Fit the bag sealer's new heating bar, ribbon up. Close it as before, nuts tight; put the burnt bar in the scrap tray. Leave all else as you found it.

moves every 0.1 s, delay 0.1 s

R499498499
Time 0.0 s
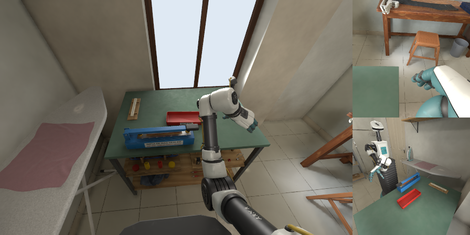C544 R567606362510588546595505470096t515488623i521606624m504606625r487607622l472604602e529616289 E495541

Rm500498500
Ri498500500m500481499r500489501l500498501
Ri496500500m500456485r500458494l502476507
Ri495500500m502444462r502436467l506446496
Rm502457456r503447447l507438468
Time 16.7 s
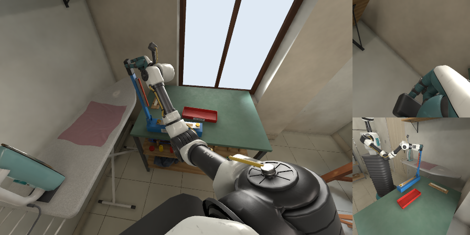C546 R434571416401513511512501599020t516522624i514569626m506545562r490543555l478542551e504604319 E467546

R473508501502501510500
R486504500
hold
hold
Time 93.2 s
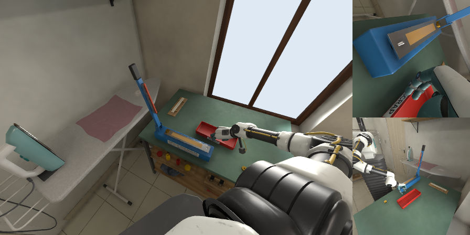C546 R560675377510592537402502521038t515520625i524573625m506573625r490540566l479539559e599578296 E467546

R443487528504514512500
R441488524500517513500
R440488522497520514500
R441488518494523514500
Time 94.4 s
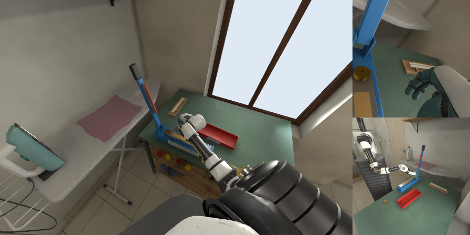C546 R504665394496599516467483593038t515520625i524573625m506573625r490540566l479539559e547626289 E467546

R471495498492531502500
R473495497493531502500
R474496496494532501500
R475496496495532500500
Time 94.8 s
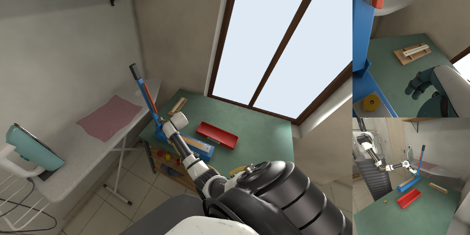C546 R493663393497600507507493600038t515520625i524573625m506573625r490540566l479539559e525628291 E467546

R476497496495532499500
R477497495496531499500
R479498495497529499500
R483500494498524500500
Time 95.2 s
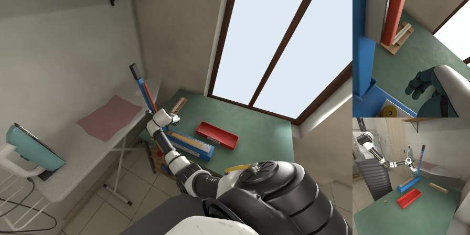C546 R484663391499600501547499588038t515520625i524573625m506573625r490540566l479539559e508623294 E467546

R489501496499517500500
R495501497500509500500
R498499498
hold
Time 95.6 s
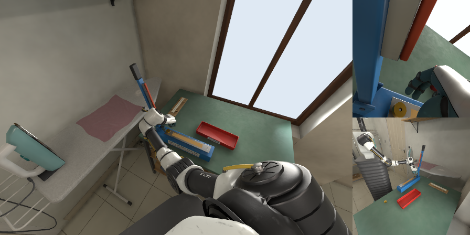C546 R481664390500600500564500577038t515520625i524573625m506573625r490540566l479539559e500618298 E467546

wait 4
R500499498
hold
hold
hold
R500505499t500501500i500499500m500499500
R500512500499500500500
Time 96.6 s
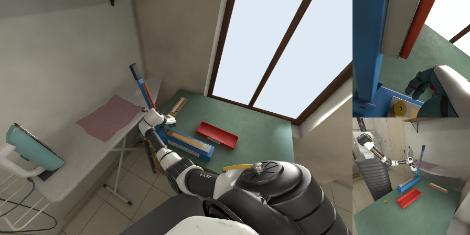C546 R481664390500600500564500577038t515520625i524573625m506573625r490540566l479539559e500618297 E467546

R501517500
R500516500
R500510499
hold
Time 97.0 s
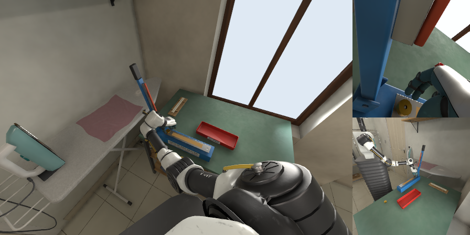C546 R481670390500600499564501577036t515521625i524572625m506572625r490540566l479539559e500618298 E467546

hold
hold
hold
R500499499501500500500t500506500i500496500m500495500
hold
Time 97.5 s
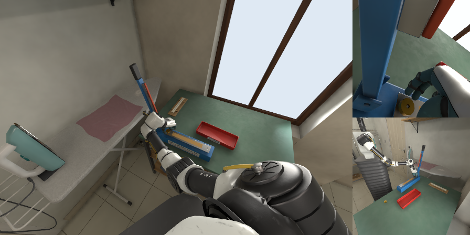C546 R481671390500600499564501577036t515521625i524572625m506572625r490540566l479539559e500618298 E467546

Ri500496500m500495500
R499499499t500505500i500496500m500495500
Rt500505500i500496500m500495500
Rt500500499i500496500m500495500
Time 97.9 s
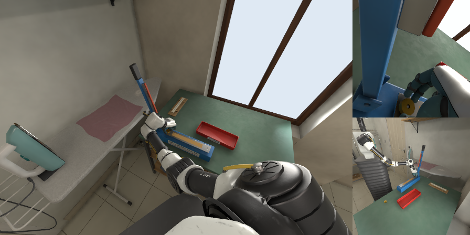C546 R481671390500600500564500577024t515527625i524567625m506566625r490540566l479539559e500618298 E467546

Ri500495500m500500499
Ri500495500m500500499
Ri500495500
Rt501508499i499498499m500495499r500500499
Rt502515497i498495498m500492498r500500497l501500497
